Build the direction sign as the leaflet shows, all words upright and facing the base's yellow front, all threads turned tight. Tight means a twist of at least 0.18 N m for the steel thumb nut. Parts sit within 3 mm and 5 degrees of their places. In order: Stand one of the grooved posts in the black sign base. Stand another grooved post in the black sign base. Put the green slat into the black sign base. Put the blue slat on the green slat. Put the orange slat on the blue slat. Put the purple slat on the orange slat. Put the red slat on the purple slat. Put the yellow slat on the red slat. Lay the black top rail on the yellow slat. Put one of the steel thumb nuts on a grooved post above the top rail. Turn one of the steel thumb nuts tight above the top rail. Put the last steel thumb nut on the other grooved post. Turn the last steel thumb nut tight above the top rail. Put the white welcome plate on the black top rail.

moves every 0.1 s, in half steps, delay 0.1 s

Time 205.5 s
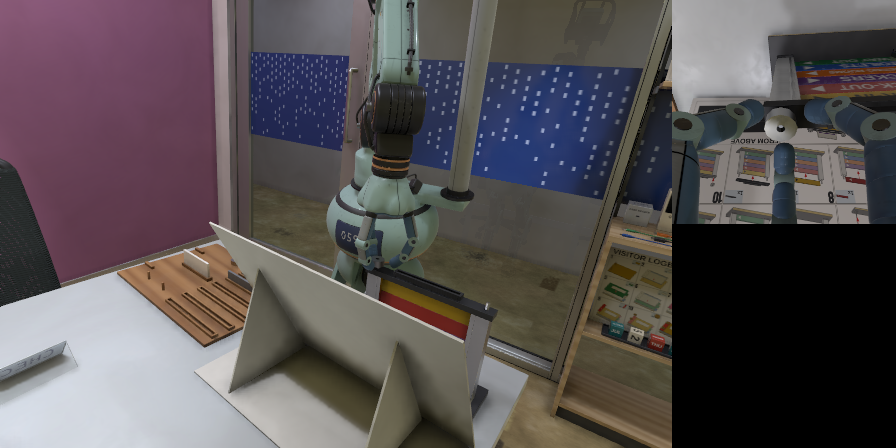C520 R527567413500600500551500414036t500474646i523513646m477514646e528447478

R500500500500390500500
R500500500500390500500
R500500500500390500500
R500500500500390500500
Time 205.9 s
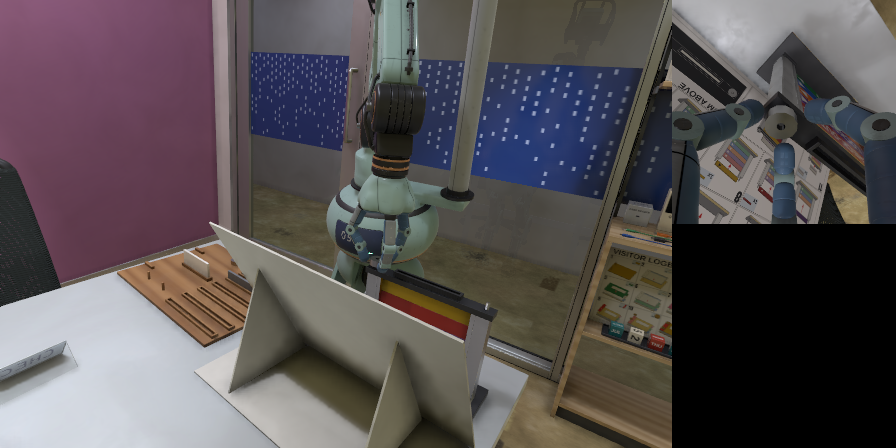C520 R527567413500600500598500480036t500474646i523513646m477514646e528447478

R500500500502390499500
R500500500502388499500
R500500500500388500500
R500500500499390498500
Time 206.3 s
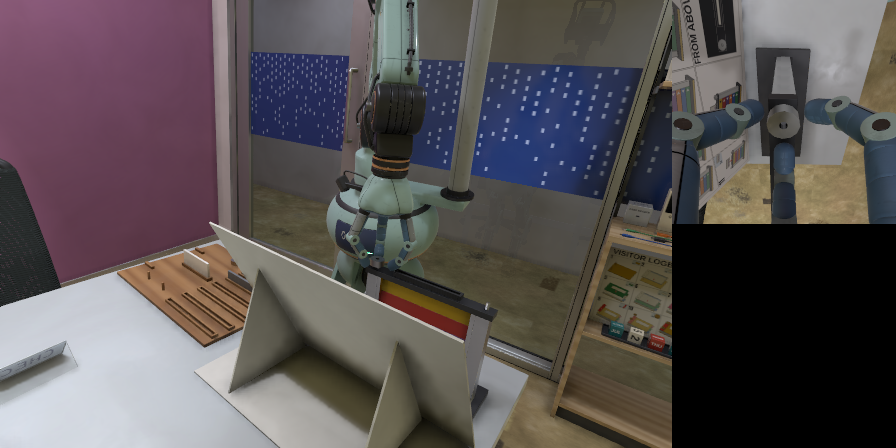C520 R527567413500600500581500558036t500474646i523513646m477514646e528447478

R500500500499390498500
R500500500500398500500
R500500500500436500500
R500500500500476500500
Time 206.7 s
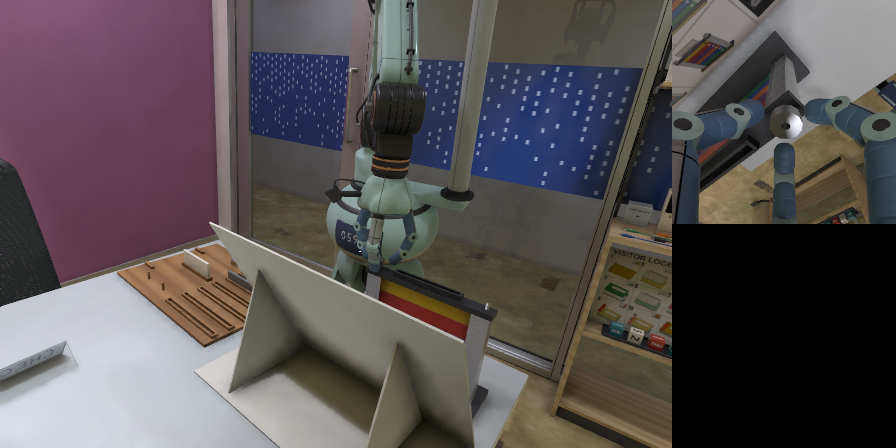C520 R527567413500600500526500596036t500474646i523513646m477514646e528447478

hold
hold
Rt500504500i497498500m503498500
hold
Rt500504500i496498500
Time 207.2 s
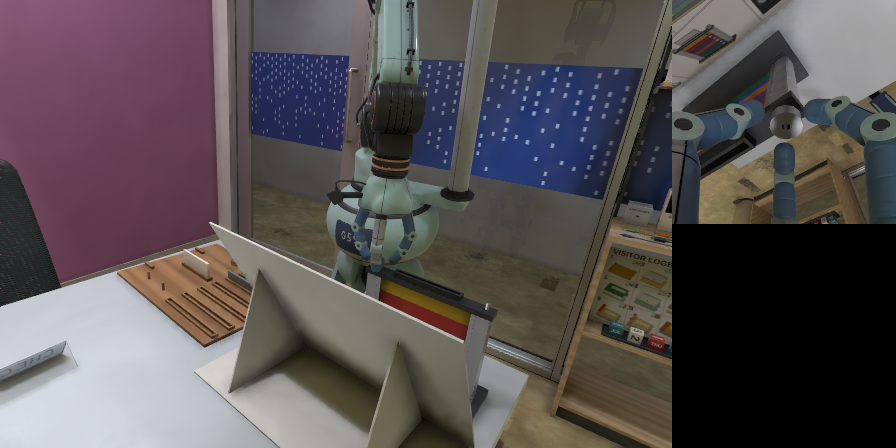C520 R527567413500600500525500597033t500476646i521512646m478513646e528447478

Rt500504500i496498500m503498500
Rt500504500
Rt500504500i501500500m503498500
Rt500499500i501500500m503498500
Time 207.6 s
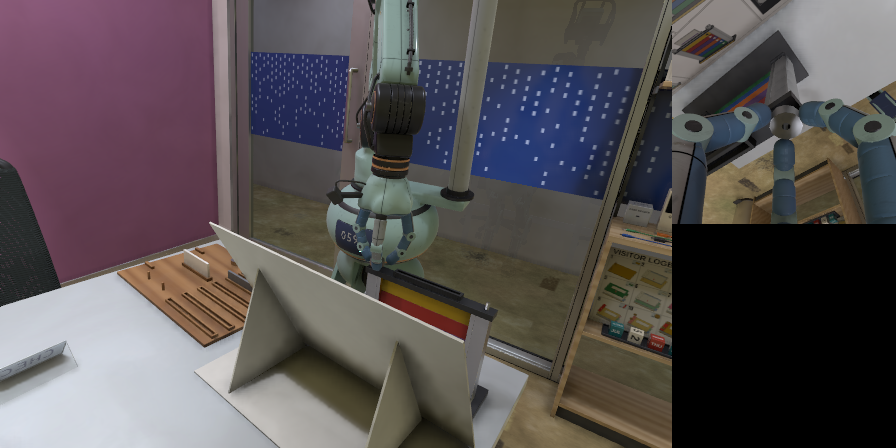C520 R527567413500600500525500597025t500481646i519511647m482511646e528447478

Rm503498501
Rm503498501
Rm504498500
Rm505497500
Ri499500500m502499499
